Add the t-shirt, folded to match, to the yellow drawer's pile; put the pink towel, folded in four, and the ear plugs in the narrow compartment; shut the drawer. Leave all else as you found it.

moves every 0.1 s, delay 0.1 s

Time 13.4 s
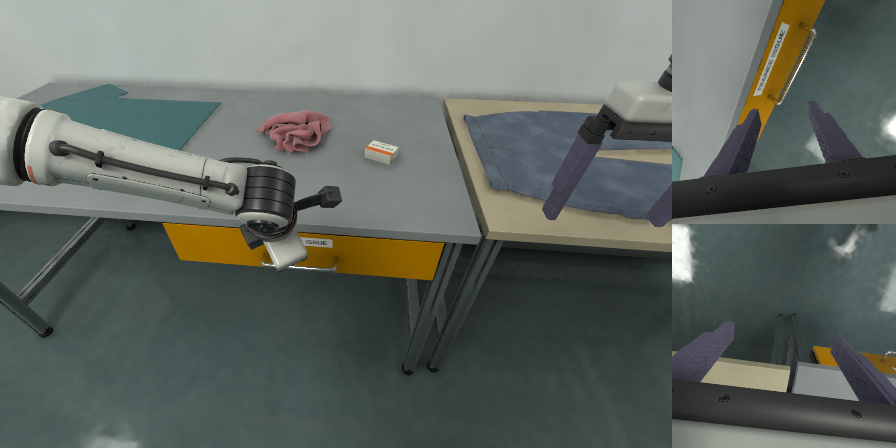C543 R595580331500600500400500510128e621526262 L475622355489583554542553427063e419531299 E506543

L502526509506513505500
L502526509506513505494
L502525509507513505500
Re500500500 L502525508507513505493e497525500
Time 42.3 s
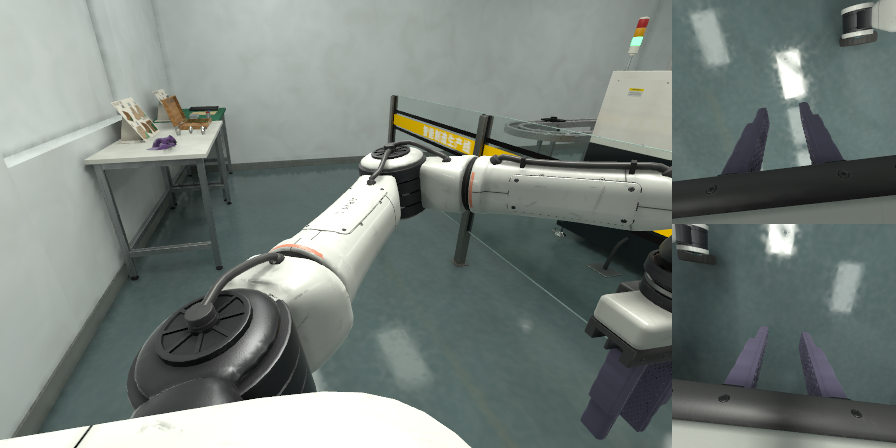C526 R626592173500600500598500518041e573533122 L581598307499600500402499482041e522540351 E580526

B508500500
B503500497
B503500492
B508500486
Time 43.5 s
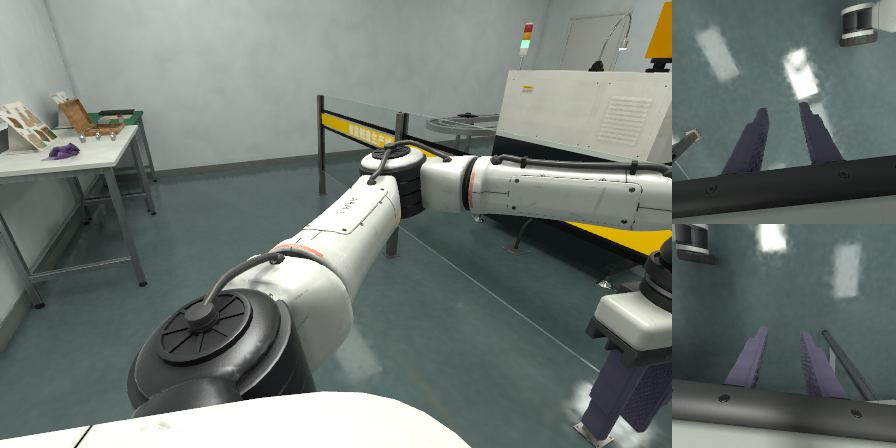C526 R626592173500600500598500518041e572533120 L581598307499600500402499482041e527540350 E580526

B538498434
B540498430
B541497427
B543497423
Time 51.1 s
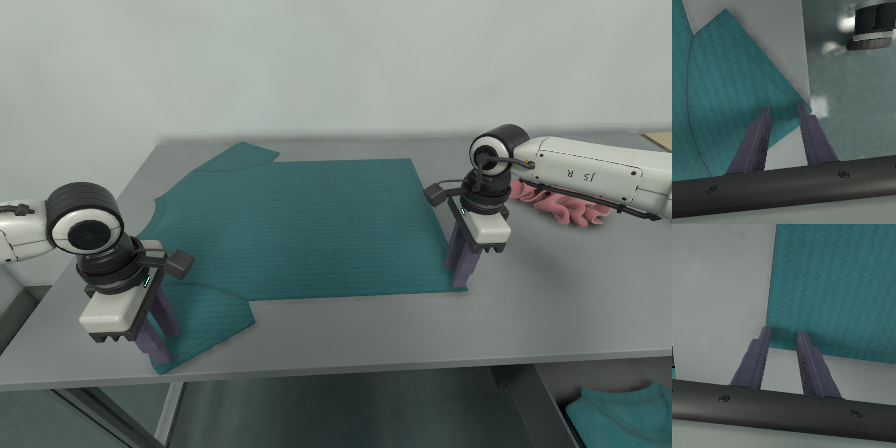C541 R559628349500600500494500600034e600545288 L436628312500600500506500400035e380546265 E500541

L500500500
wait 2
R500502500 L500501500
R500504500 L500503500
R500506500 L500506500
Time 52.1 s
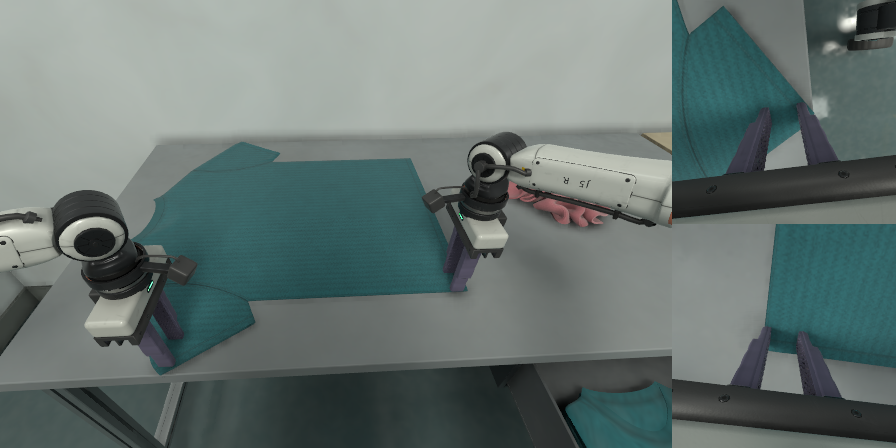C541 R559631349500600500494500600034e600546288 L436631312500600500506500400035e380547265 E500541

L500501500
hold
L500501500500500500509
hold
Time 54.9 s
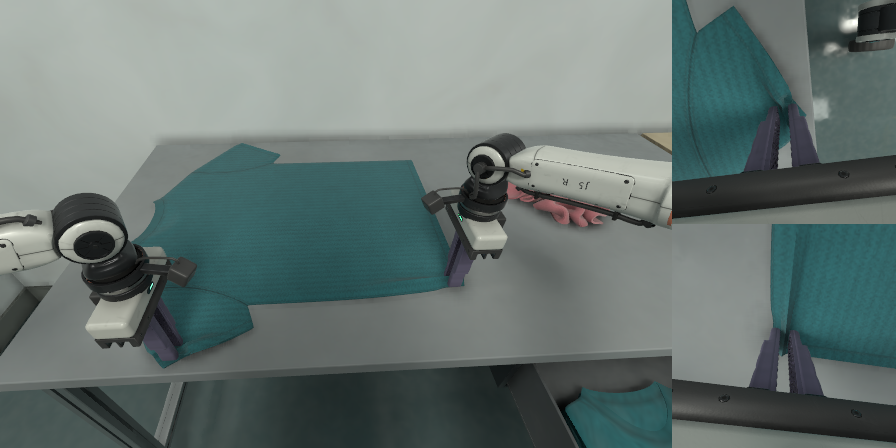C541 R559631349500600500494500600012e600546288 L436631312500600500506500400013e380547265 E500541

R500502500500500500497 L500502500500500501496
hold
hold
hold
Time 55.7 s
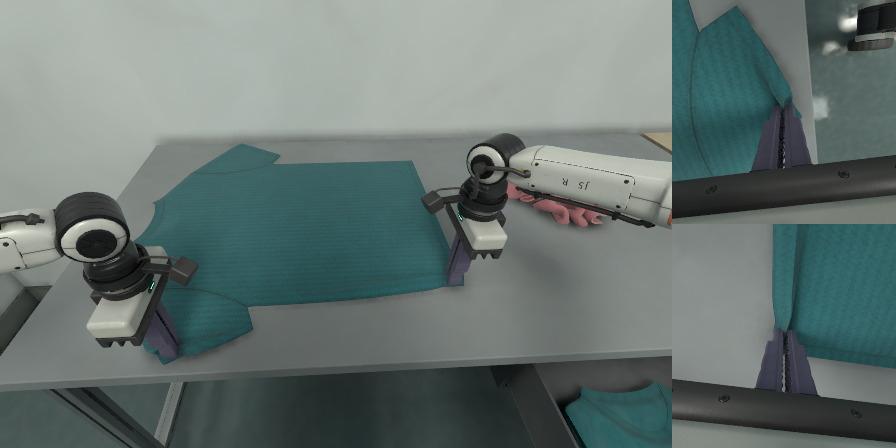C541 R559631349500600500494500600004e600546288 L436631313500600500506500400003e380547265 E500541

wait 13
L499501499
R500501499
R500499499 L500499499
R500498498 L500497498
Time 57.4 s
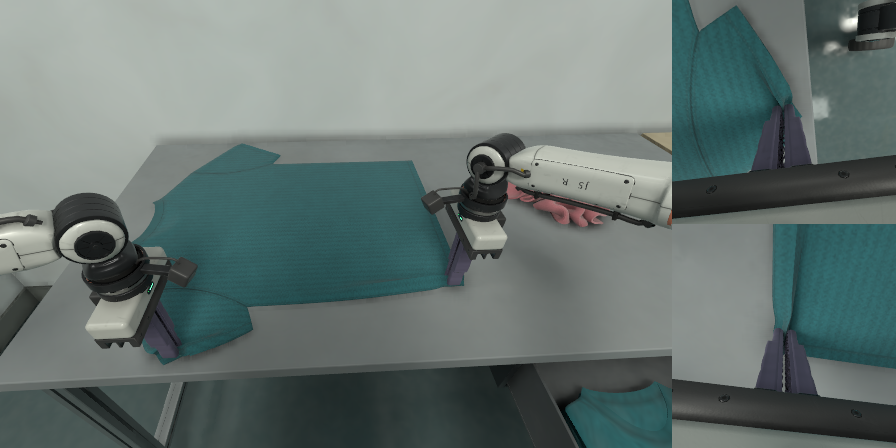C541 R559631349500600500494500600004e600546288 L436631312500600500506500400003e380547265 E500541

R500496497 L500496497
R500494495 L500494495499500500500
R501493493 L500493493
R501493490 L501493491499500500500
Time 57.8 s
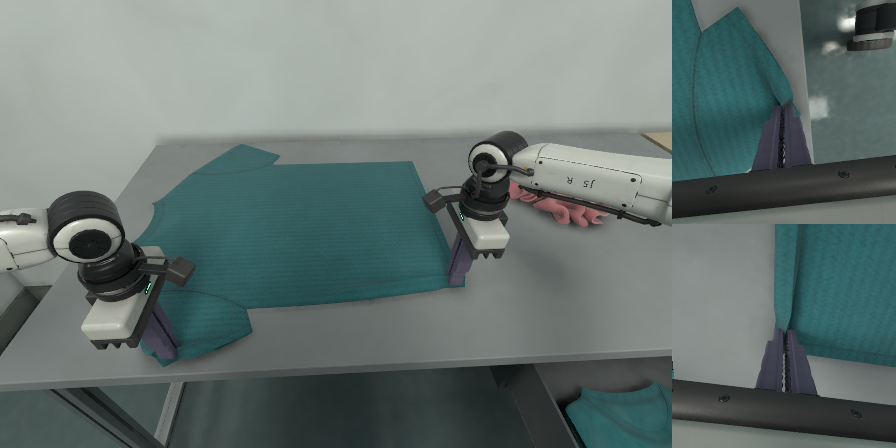C541 R559629347500600500494500600004e602545287 L436629310500600500506500400003e379546264 E500541

R501494487 L501494488498500500500
R501495484e511492494 L501495484497500500500
R501497482 L501496482496500499500
R501498479 L501497480496500499500
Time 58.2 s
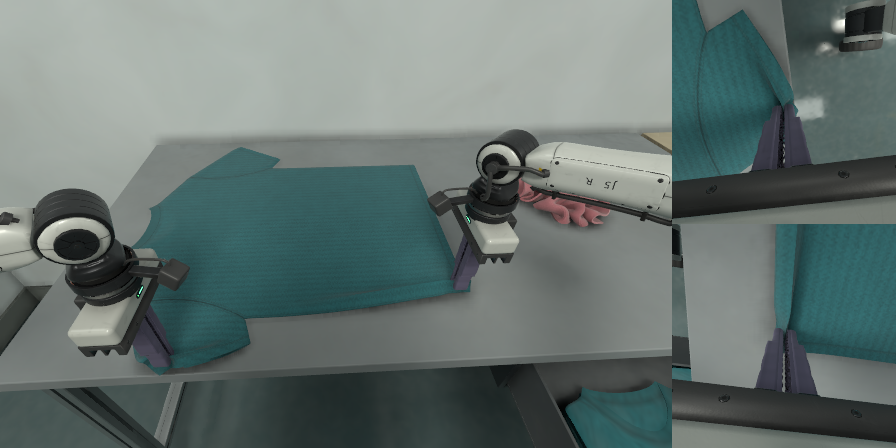C541 R560626341500600500494500600004e607542284 L436626304500600497506497400003e377546261 E500541

R501499478 L501498478496500500500
R502500477 L501499477495500500500
R502500476 L501499477495500500500e497497495
R502500476 L501499476495500500500e496497494
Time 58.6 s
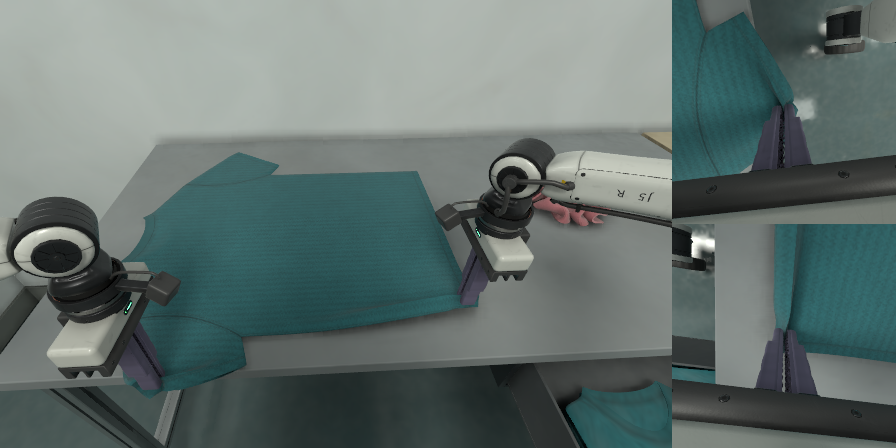C541 R560626332500600501494500600004e613541279 L437625295501600491506491401003e375545258 E500541

R501501476 L502499476495500500500e497499495
R501501476 L502499476495500500500e496501494
R501499477 L501499476495500500500e496498494
R502500476 L501499476495500500500e495499493
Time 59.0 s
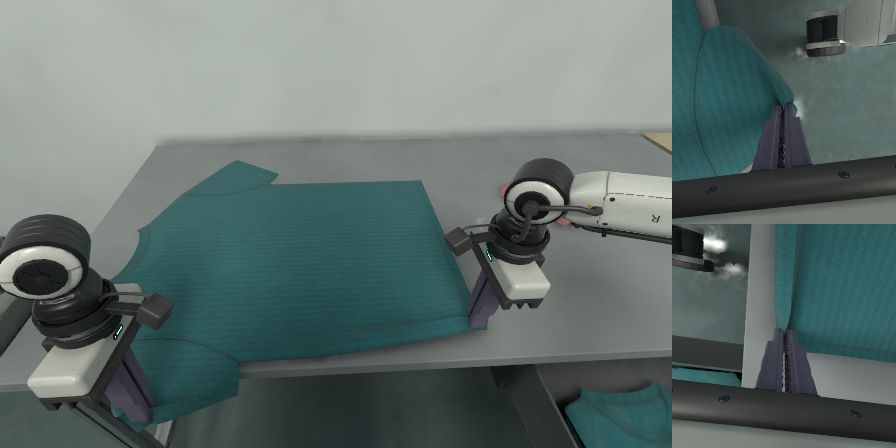C541 R561626321500600500494500600004e618541274 L437625284501599484506484401003e374545256 E500541

R501500476 L502499477496500500500
R501500476 L502499477495500500500
R502500476 L501499477495500499500
R502500477 L501499477495500499500
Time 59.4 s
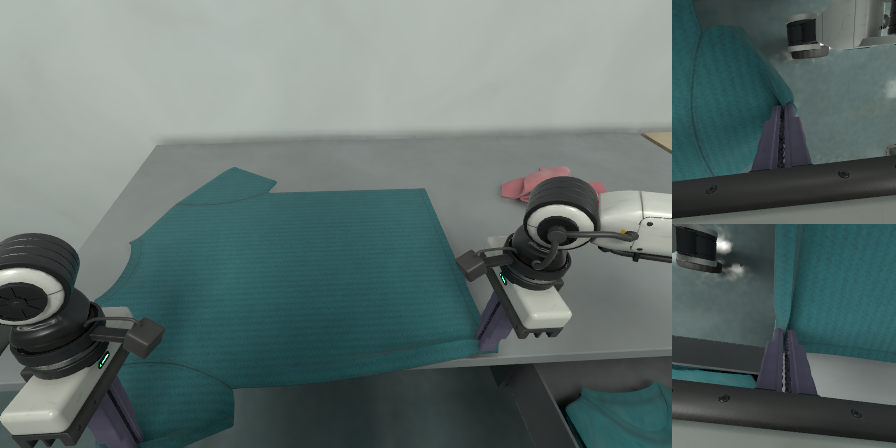C541 R561626311500600500494500600004e623541269 L438624274501597478506478403003e372545253 E500541

R501500478 L501499478496500500500
R501501479 L501499480496500500500
R501501481 L501499482496500500500
R501500485 L501499485497500500500
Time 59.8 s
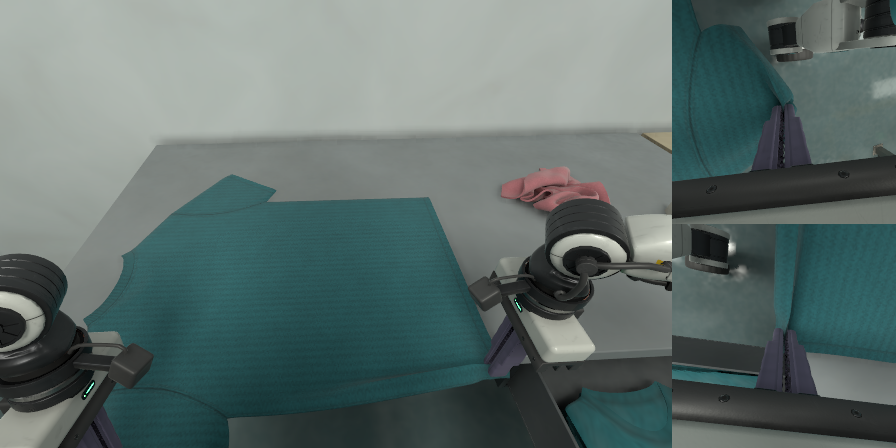C541 R562626301500600500495500600004e626541265 L439624265502596472506472404003e371546250 E500541

R501500488 L501499488498500500500
R501500492 L500500492498500500500
R500500495 L500500495
R500500497 L500500497
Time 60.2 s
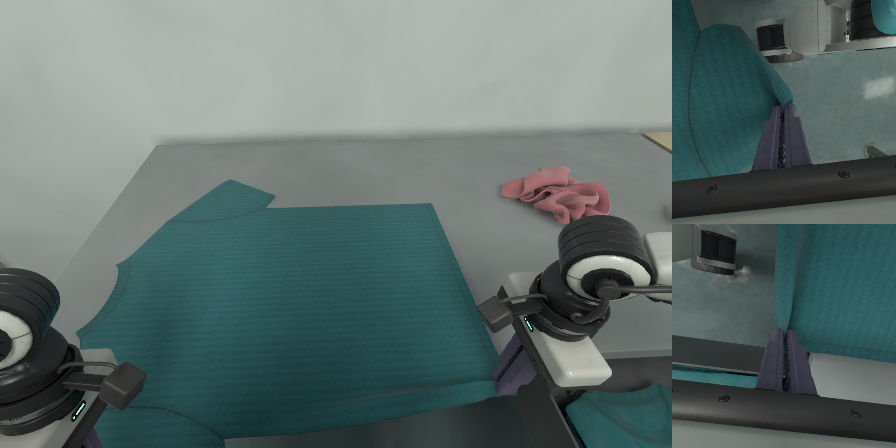C541 R562626297500600500494500600004e628541263 L439624261502595469506469405003e371546249 E500541

hold
hold
L500500500
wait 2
L500499500
L500498501
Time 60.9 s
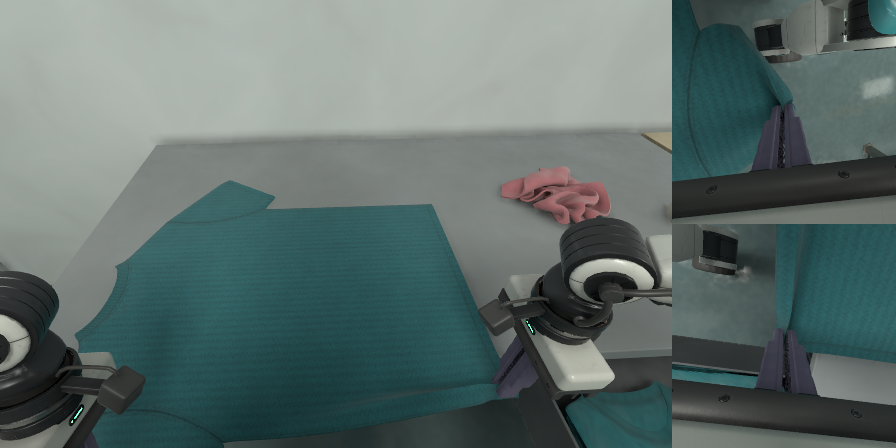C541 R562626296500600500494500600004e628541263 L439624260502595469506469405003e371546249 E500541

R500498500 L500496502
R500497501499499500500 L500493503
R500496503498499500500 L500487505501500500500
R500495504498500500500 L499483508
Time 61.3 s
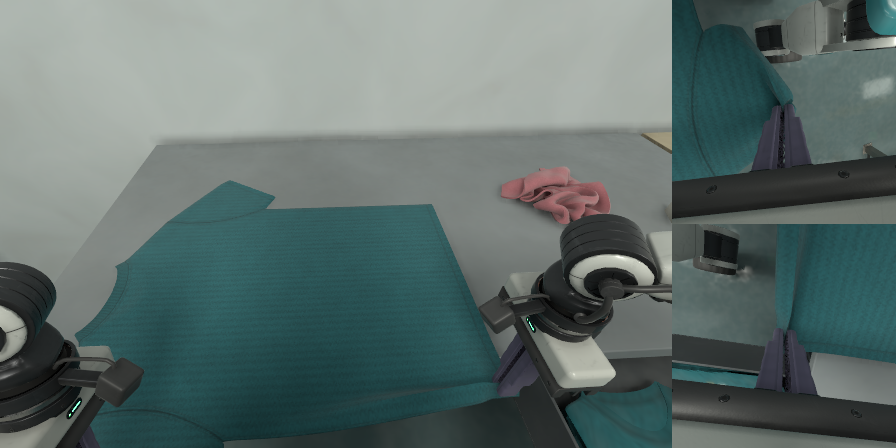C541 R562625297500600499494501600004e627541263 L439620261502595470506470405003e371545249 E500541

R500493504498501500500 L499479511
R499492505497500500500 L499476514501500500500
R500492507497500500500 L499475517
R500491508497500500500e498499503 L499475519501500500500e504488508
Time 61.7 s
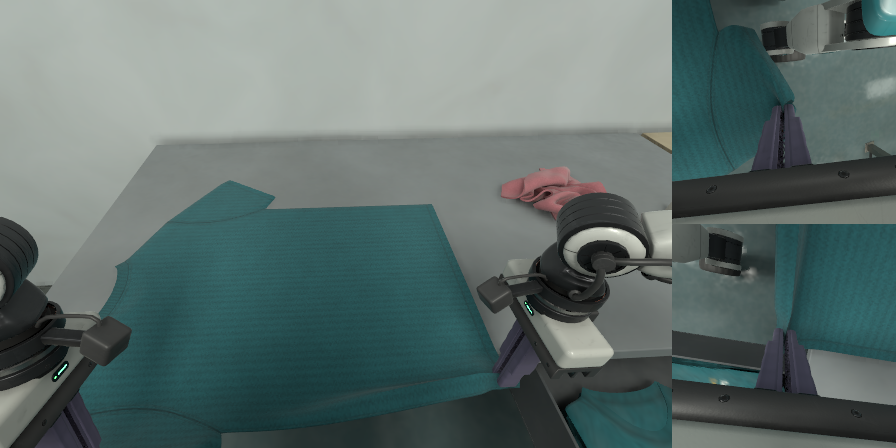C541 R562622299500600495494505600004e626540265 L438610268502596472506472404003e371542250 E500541

R500490508497500499500e495493507 L499475521501500500500
R499490509496500499500e491491511 L499476523501500501500
R499491510496500500500 L499478526502500501500
R499493510497500500500 L498480528
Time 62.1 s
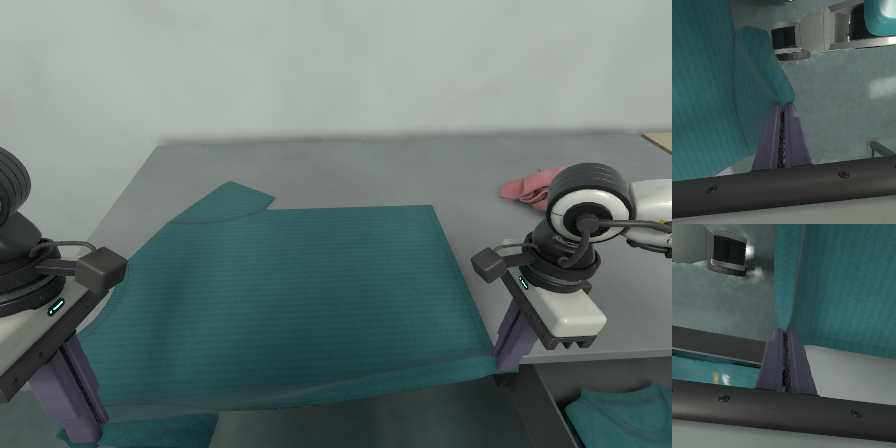C541 R562618303500599489494511599004e623538269 L438599278501596474506474404003e374537255 E500541

R499492512497500500500 L498482529502500500500
R499493512497500500500 L498484530
R500494513497500500500 L498487532502500500500
R500495513497500499500 L499489533
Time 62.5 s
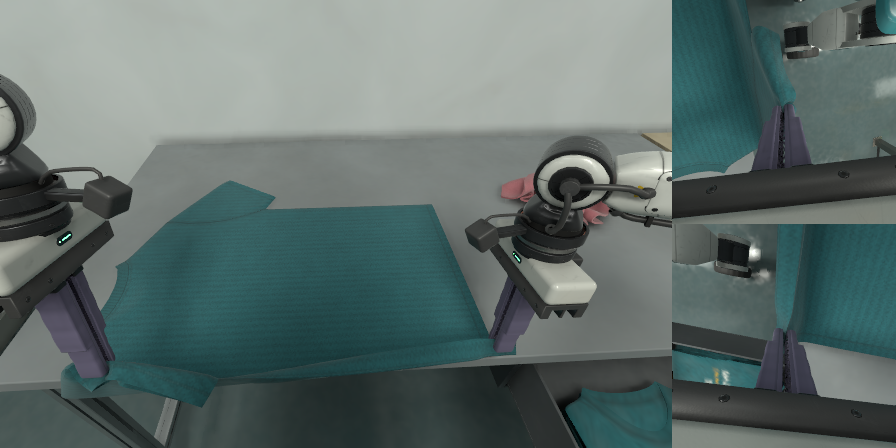C541 R562615308500599485494515599004e620537273 L437592291502597476506475403003e377535261 E500541

R499496513497500499500 L498492534502500500500
R499498513497499500500 L498494534502500500500
R499499513497500500500 L498497534502500501500
R499499514497500500500 L498499535503500501500
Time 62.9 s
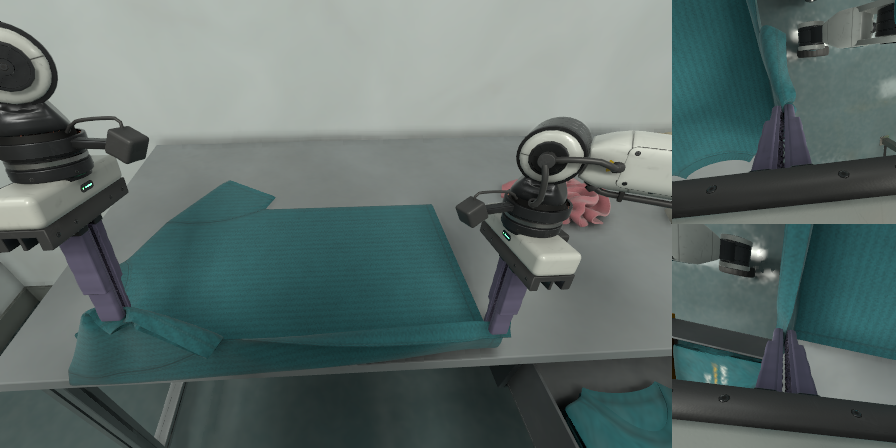C541 R561613314501598480494520598004e615537277 L436589306501597477506477403003e383534269 E500541

R500500514497500500500 L498502534
R500501513497500500500 L498504534502500500500e513496513
R499502513497500499500 L498507534502500500500
R499503513497500499500 L498509534503500500500
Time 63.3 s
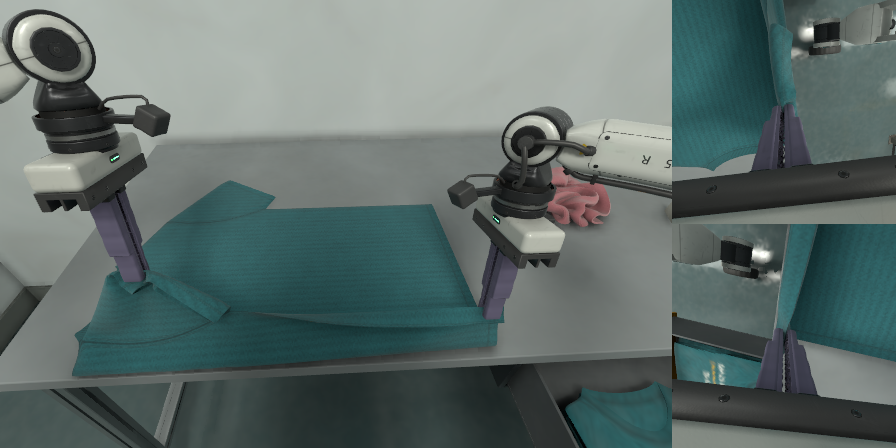C541 R561613320501597475494525597004e610537282 L435591321501598480506479402003e389533275 E500541

R499504513497500500500 L498513532503500500500
R500505512497500500500 L498514531503500501500
R500506511497500499500 L499516530
R499507511497500499500 L499518528502500500500
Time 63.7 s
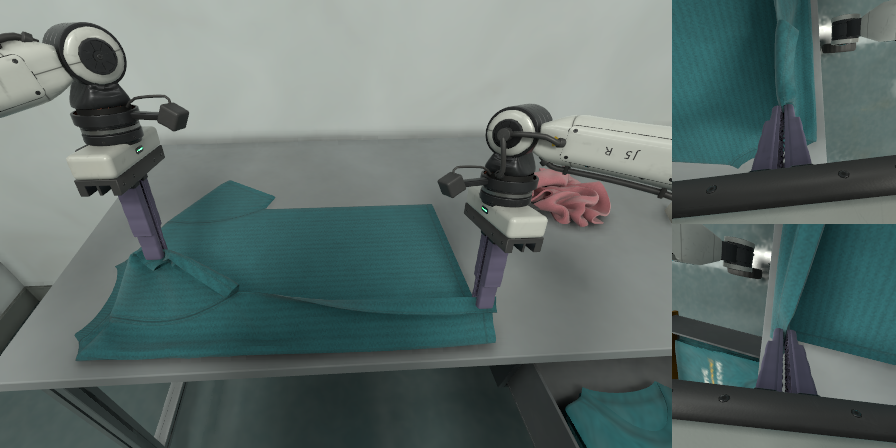C541 R561616325502595470495530595004e604539286 L435597335501598482506482402003e397535282 E500541

R499507510497500500500 L498520525503500500500
R500507509497500500500 L498521523
R500508508498500500500 L498522520502500501500
R499509507498500500500 L499523518502500501500
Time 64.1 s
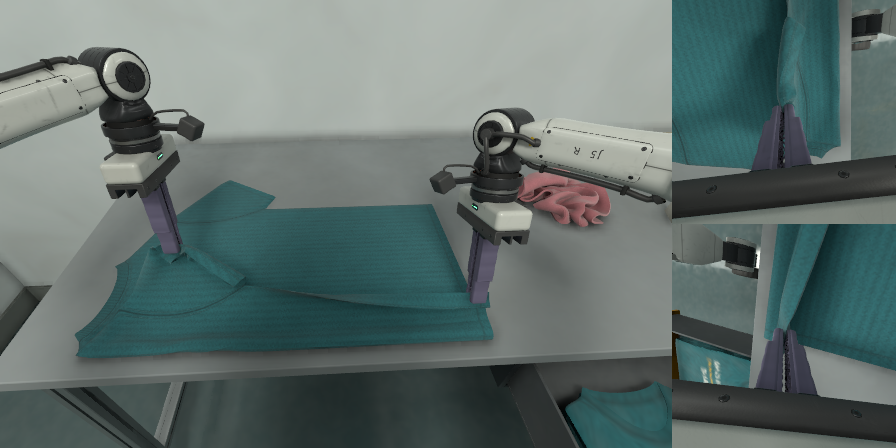C541 R560619329502594466495534594004e598542289 L434606345501599484506484401003e403540286 E500541

R499509505497500499500 L499522515502500500500
R500508504497499499500 L500521513502500500500
R500508504498499500500 L500522510502500500500e506507502
R500508503498500500500 L500521508502500500500e505506502
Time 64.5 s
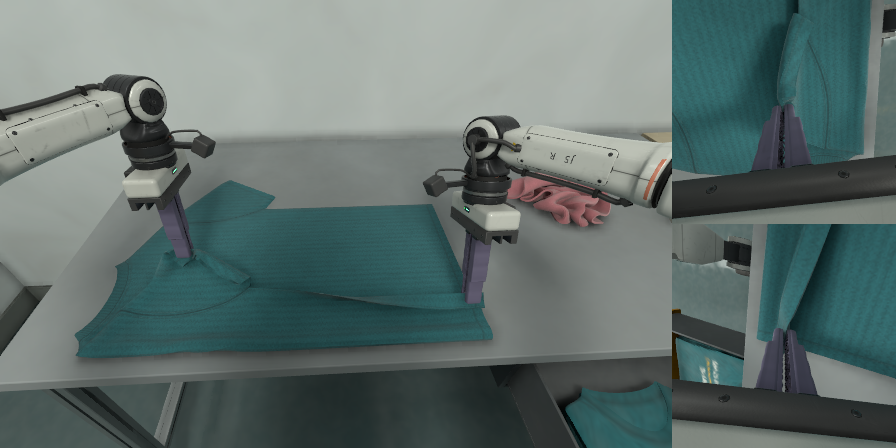C542 R560623331502593462494538592004e593545292 L434616351501599487506487401003e408544289 E500541

R500508502498500500500 L499520507502500500500
R500507502498500500500 L499520506
R500506502498500500500 L500517505501500500500
R500506502498500499500 L500514503
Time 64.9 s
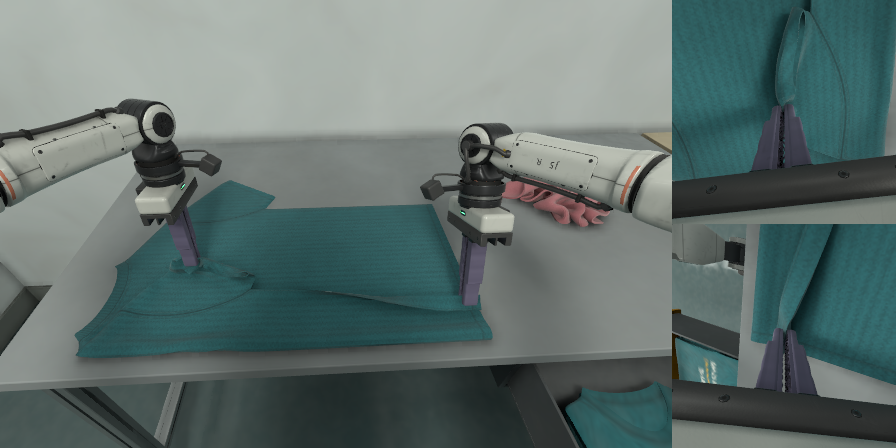C541 R560626332502591459494541591004e589547293 L433624353501599488506488401003e410548290 E500541

R500504501 L500510503501500500500
R500502501 L500508502501500500500
L500504501
R500501500499500500500
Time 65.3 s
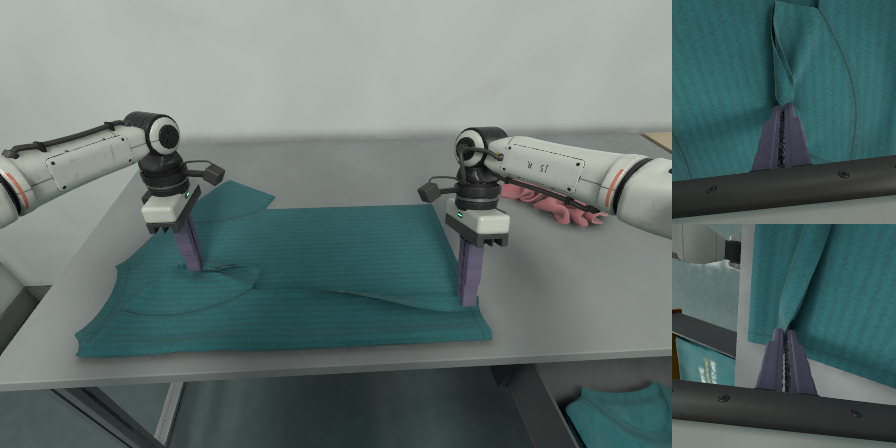C541 R560627333503591458495542591004e587548294 L433628354501599489506489401003e411549290 E500541

L500501500
L500501500
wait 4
R500500500500500500509 L500500500500500500510
L500500500500500500503
R500499500500500500512 L500500500500500500513
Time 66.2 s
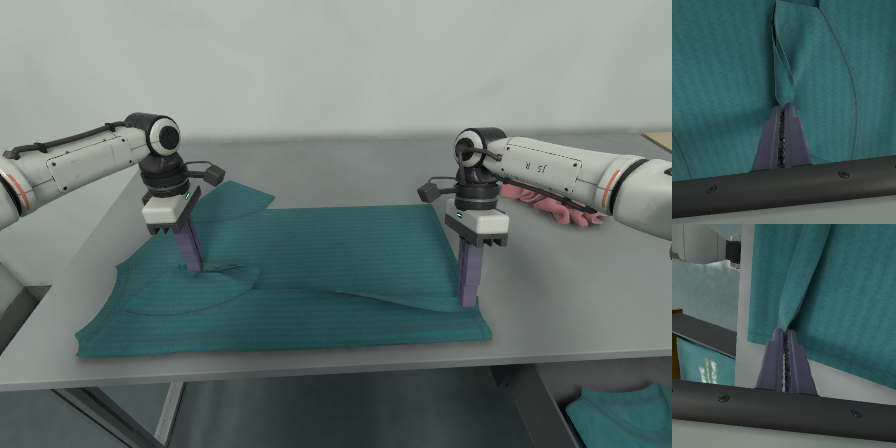C541 R560627333503591458494542590004e586549294 L433628354501599489506489401003e411549290 E500541

R500498500 L500499500
R500497501500500501518 L500498501501500500522
R500496503502500501500 L500495501
R500494505503500500503 L500493501501500500504
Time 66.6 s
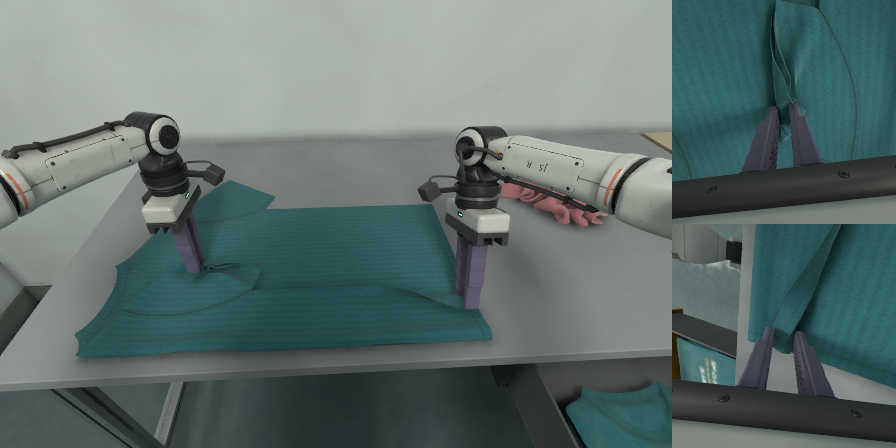C541 R560626333502591458494542591027e587548294 L433627354501599490506490401027e411549290 E500541

R499491507505500500500 L500491501501500500500
R499489509506500500503 L499489501502500500503
R500486510507500500500 L499485501502500501500
R501484511508500501500 L499483500502500501500
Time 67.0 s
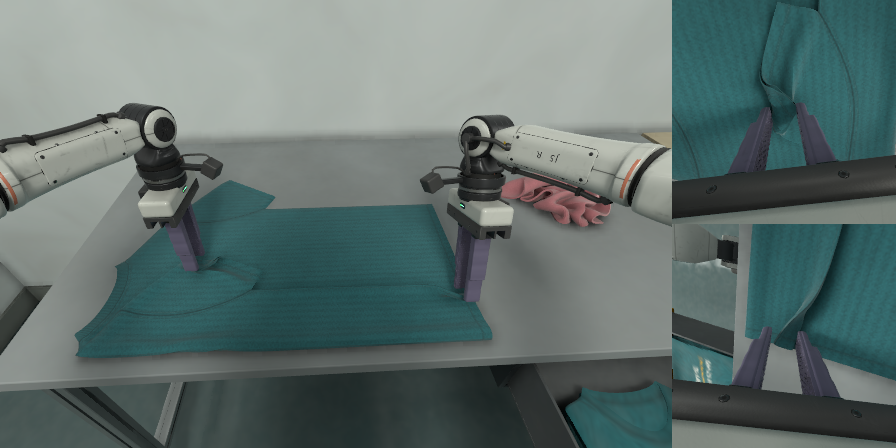C541 R560622337502594466494534594033e590544293 L433623355501600492506492400033e408546289 E500541

R503481512509500501500 L499480498502500500500
R504478512510500501500e517480491 L498477496502500500500e486486494
R506473511511500501500e520480490 L498472493503500500500e486483491
R508471509511501501500e521482488 L497470491502500500500
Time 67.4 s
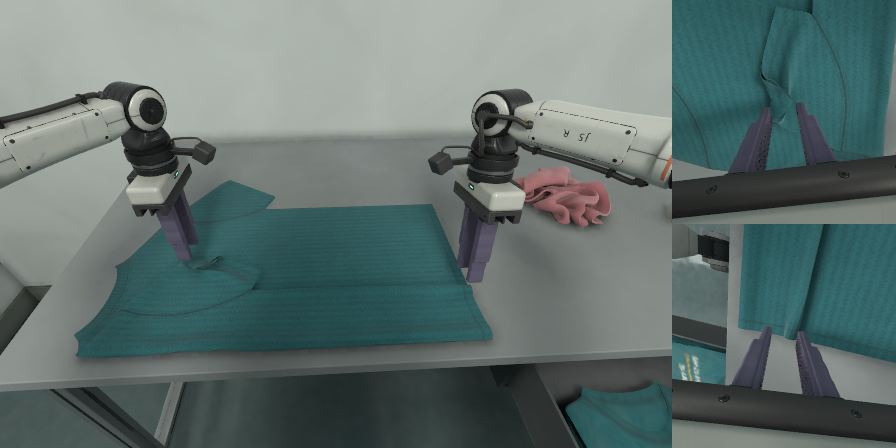C542 R561613342501598480494520598033e598537289 L433613353500600496506496400033e403541286 E500541

R509472509511500500500 L496471491502500500500
R508474508510500500500 L496474491
R506479506508500501500 L497479493501500500500
R505485504505500501500 L499486495
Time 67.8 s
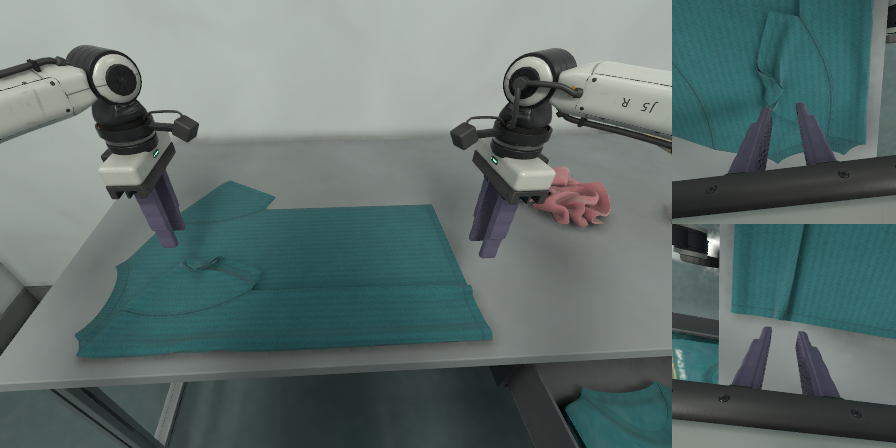C541 R565601345500600496494504600033e605531284 L431601350500600499506499400033e397536283 E500541

R503492503503500500500 L499492497
R501497502 L499496499
hold
R500499500
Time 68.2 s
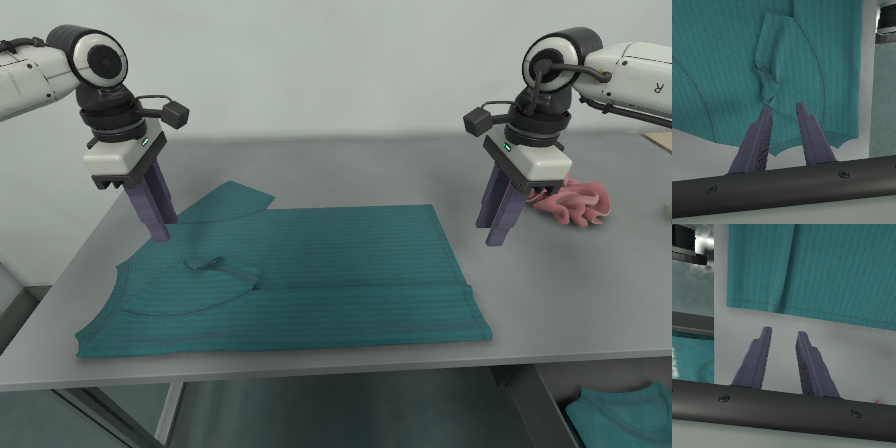C541 R566598346500600500494500600033e606530283 L430598349500600500506500400033e397535282 E500541

hold
R500500500
hold
B507500497
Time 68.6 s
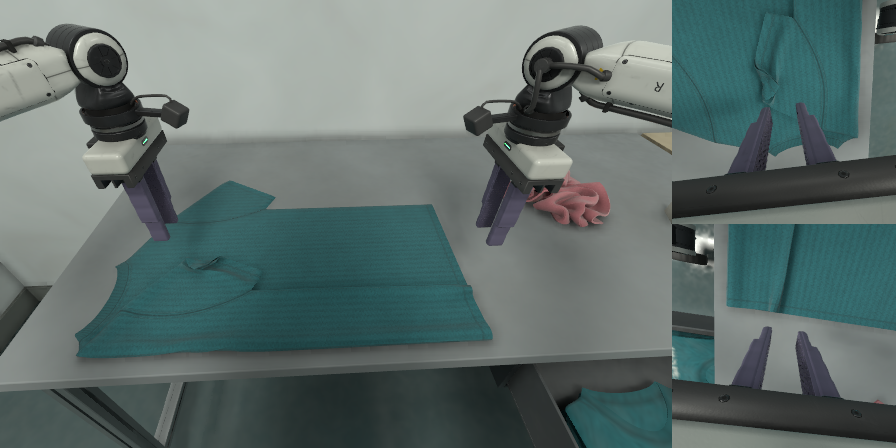C541 R566598346500600500494500600033e606530283 L431598349500600499506500400033e397536282 E500541

B520500491
B535499484
L501502502500500500500 B547499478
R501501501 B555499474
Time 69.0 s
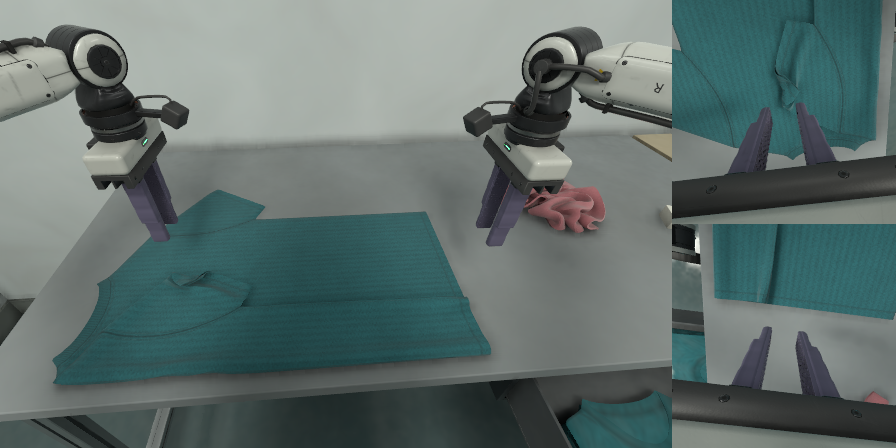C541 R566598347500600500494500600033e607530283 L431598349500600500506500400033e397536282 E500541

R501500500 B559499473
L500500501 B559498473
B556498474
B549499477
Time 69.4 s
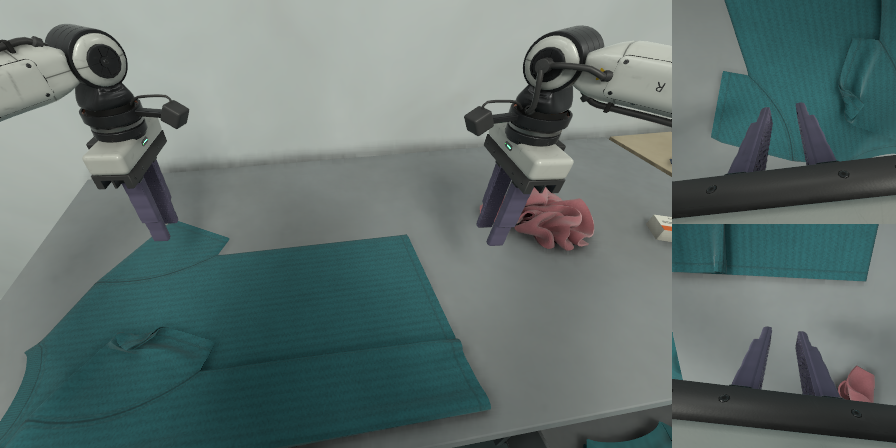C542 R566598346500600500494500600033e607530283 L431598348500600500506500400033e397535282 E500541

B539500482
R499499499 B526500488
R499499499 L499499498 B511500494
hold
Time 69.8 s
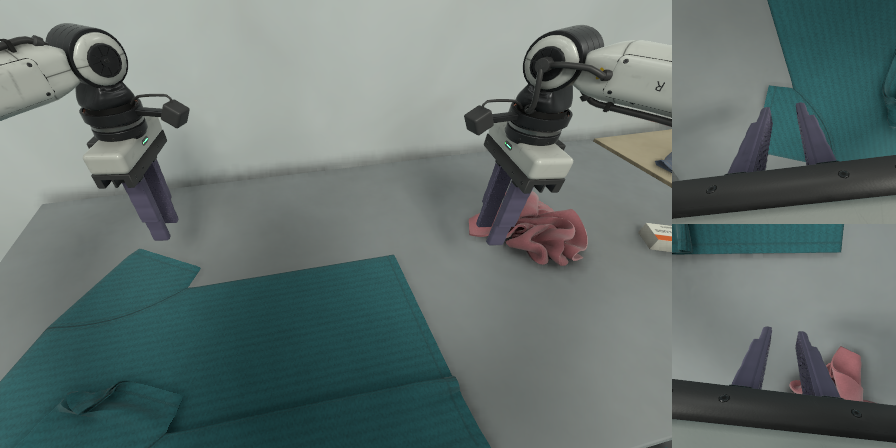C542 R566598346500600499494501600033e606530282 L431598348500600499506499400033e397535281 E500541

hold
L500500500
hold
hold
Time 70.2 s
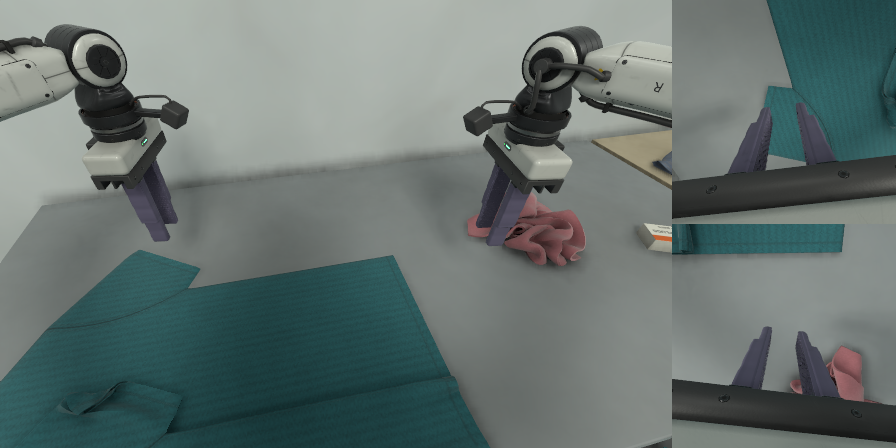C542 R566598346500600500494500600033e606530283 L431598348500600500506500400033e396536282 E500541

hold
hold
R500504500e500504500 L500504500e500504500
R500512500e500512500 L500512500e500512500
R500519500e500519500 L500519500e500519500
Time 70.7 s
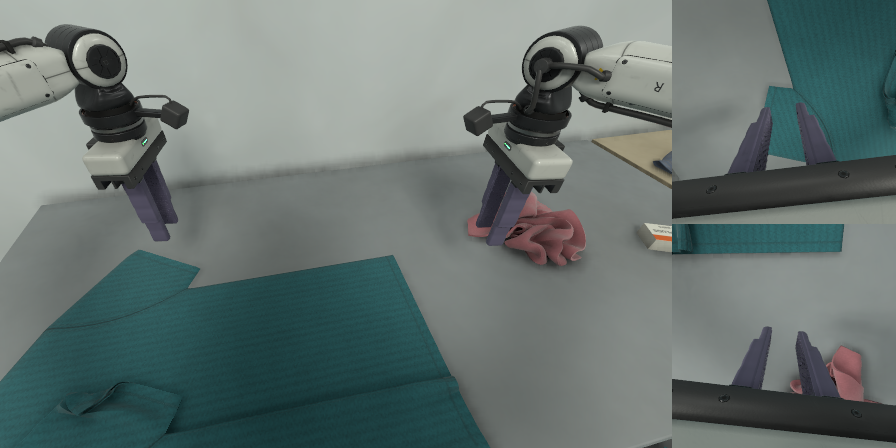C541 R566598346500600500494500600033e606531283 L431598349500600500506500400033e396537282 E500541

R500521500e500521500 L500521500e500521500
R500518500e500519500 L500518500e500519500
R500511500e500511500 L500510500e500511500
hold
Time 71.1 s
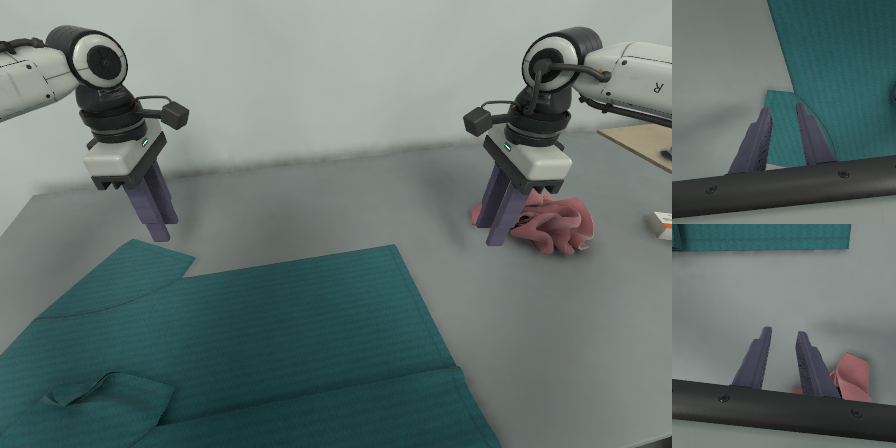C542 R566598346500600500494500600033e606530283 L431598348500600500506500400033e396536282 E500541

L500500500
R500500500
hold
hold
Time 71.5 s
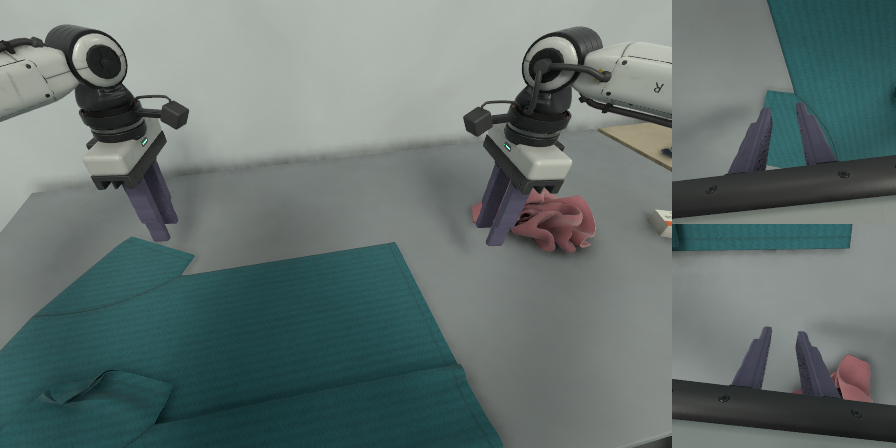C541 R566598346500600500494500600033e606530283 L431598348500600500506500400033e396536282 E500541

R499500500
R498501501 L498501501500501500500
R494502502500499500500 L496502502500502500500
R489504503500498500500 L493504503500503500500
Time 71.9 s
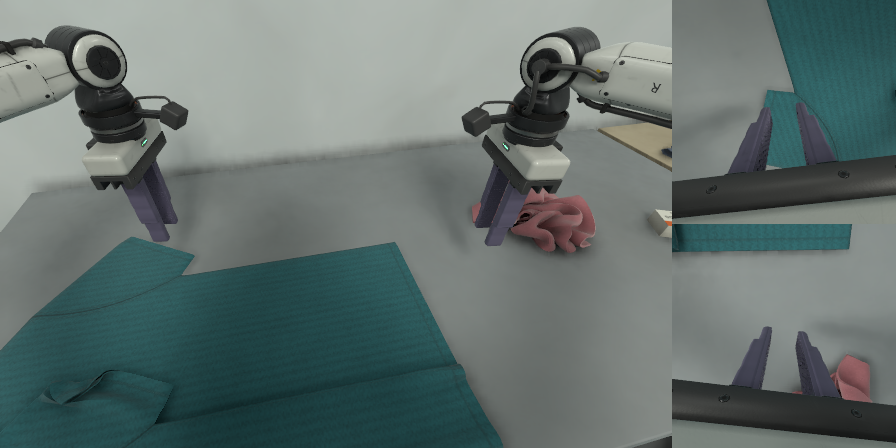C541 R565598347500600500493500600033e605530284 L430598349500600500504500400033e396536282 E500541

R484506505500498500500 L489506505500505500500
R479507507500497500500 L485507507500507500500
R474508509500496500500 L483508508500509500500
R470509510500496500500 L481509508500510500500
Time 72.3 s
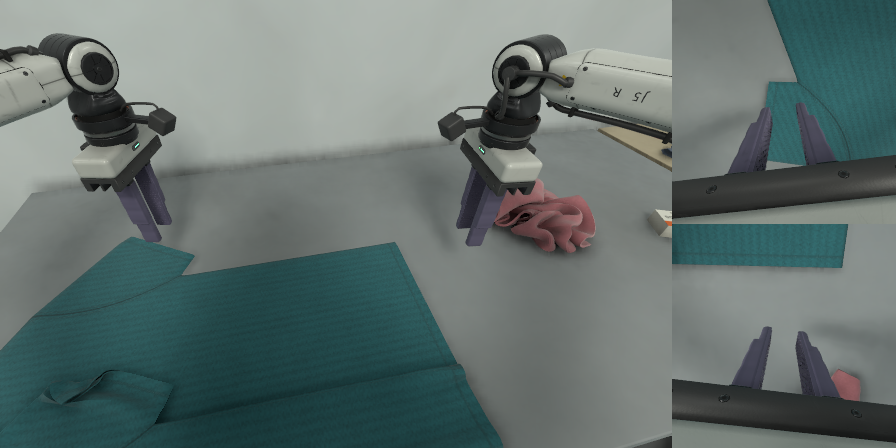C541 R556601350500600500489500599033e598531288 L424601352500600500494500400033e396538282 E500541

R469510511500496500500 L480510509500511500500
R469511511501496500500 L479510509500511500500
R469510510501496500500 L480510509501510500500
R470510510500496500500 L481511509501509500500
